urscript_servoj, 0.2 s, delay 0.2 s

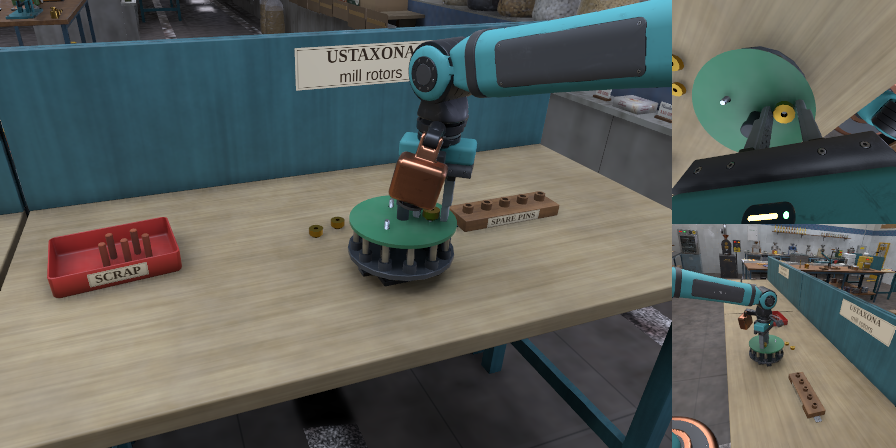R joints 16 -7 112 0 75 -125, 557 -139 912, 1 0 -100, -94 -33 0, 33. Base. Camera 225 545 1294, 53 -70 -48, -79 -61 0
servoj([0.2727, -0.1261, 1.9580, -0.0011, 1.3003, -2.1844])
rq_move(178)
set_base([0.000, 0.000, 0.0000])

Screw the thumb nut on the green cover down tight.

servoj([0.2725, -0.1235, 1.9561, -0.0017, 1.3046, -2.5564])
rq_move(255)
